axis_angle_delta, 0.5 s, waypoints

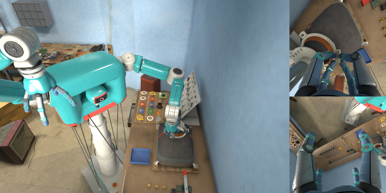R 365 -245 1418, 0 0 -100, 48 88 1, 126, tips 0 -73 123, 72 0 123, 0 72 123, -72 0 123. L 462 277 960, -6 16 -98, 82 -55 -14, 14, tips 0 13 122, 16 0 122, 0 -14 122, -14 0 123. Base. Camera 894 -271 1806, -61 48 -63, 63 78 -1

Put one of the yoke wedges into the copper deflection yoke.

right position: 0.0 -0.1 0.0; rotation: -0.07 -0.27 0.96 0.7
left position: -0.1 0.1 -0.8; gripper: 0.0; thumb: 0.0 -0.6 -0.3; index: -1.1 0.1 -0.5; middle: 0.0 1.0 -0.5; ring: 1.3 0.1 -0.6
base: 0.0 0.0 0.0
